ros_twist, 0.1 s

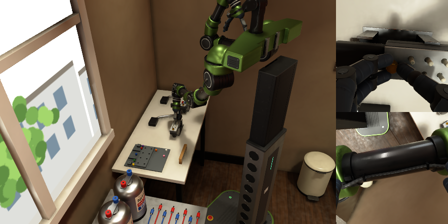R 276 -198 1626, 0 0 -100, 100 0 0, 126, tips 0 -75 146, 12 74 147, -12 74 147. L 580 24 953, 1 -2 -100, -47 88 -2, 4, tips 0 14 145, 12 -7 146, -12 -8 146. Base. Camera -663 1274 2261, 60 -56 -58, -71 -70 -5

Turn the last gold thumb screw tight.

right_twist: {linear: {x: 0.000, y: 0.000, z: 0.000}, angular: {x: 0.00, y: 0.00, z: 0.00}}
right_gripper: {position: 0.126}
right_thumb: {thumb_x: 0.000, thumb_y: 0.000, thumb_z: 0.000}
right_index: {index_x: 0.000, index_y: 0.000, index_z: 0.000}
right_middle: {middle_x: 0.000, middle_y: 0.000, middle_z: 0.000}
left_twist: {linear: {x: -0.003, y: 0.003, z: -0.001}, angular: {x: -0.08, y: -0.03, z: -1.95}}
left_gripper: {position: 0.000}
left_thumb: {thumb_x: 0.000, thumb_y: 0.000, thumb_z: 0.000}
left_index: {index_x: 0.000, index_y: 0.000, index_z: 0.000}
left_middle: {middle_x: 0.000, middle_y: 0.000, middle_z: 0.000}
cmd_vel: {linear: {x: 0.000, y: 0.000}, angular: {z: 0.00}}
